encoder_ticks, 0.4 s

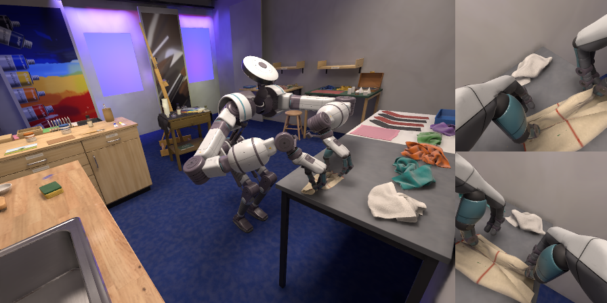R joints 75 60 -30 119 59 -71 39, 729 -274 854, 5 21 -98, 99 13 8, 0, tips 21 47 154, 31 63 155, 6 60 154. L joints 124 20 -88 106 53 -91 88, 736 -112 857, -3 0 -100, -100 -6 3, 40, tips 21 -28 153, 30 -88 155, 6 -88 154. Torso joints 280. Base. Camera 1107 -1068 1407, -72 57 -41, 65 76 -8
2899,2731,1703,3403,2720,1236,2492,0,21,47,154,31,63,155,6,60,154,3457,2274,1048,3257,2648,1008,3054,40,21,-28,153,30,-88,155,6,-88,154,280,0,0,2048

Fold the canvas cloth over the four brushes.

2876,2741,1723,3400,2746,1271,2493,0,23,68,146,29,49,149,7,55,152,3461,2264,1045,3243,2660,1012,3053,39,21,-27,153,30,-88,155,6,-88,155,280,0,0,2048
